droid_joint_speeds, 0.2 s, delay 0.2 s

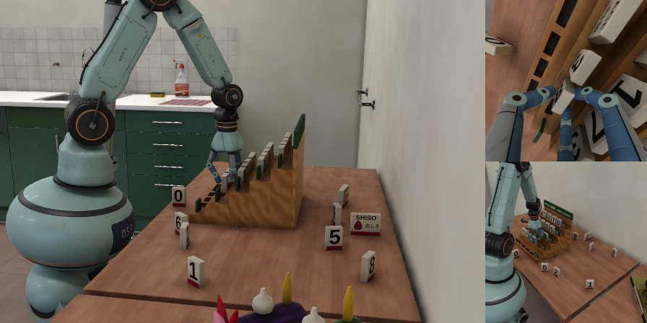R joints -34 17 127 -9 30 42, 300 212 917, 1 0 -100, 100 -1 1, 28, tips 0 -27 147, 16 10 146, -17 10 146. Torso joints 275. Base. Camera 613 -1229 1333, -18 96 -24, 98 18 0

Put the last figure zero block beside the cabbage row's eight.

[-0.03, -0.19, -0.06, 0.09, 0.29, 0.07, 0.69, 0.000, 0.000, 0.000, 0.000, 0.000, 0.000, 0.000, 0.000, 0.000, 0.000, 0.000, 0.000, 0.00]
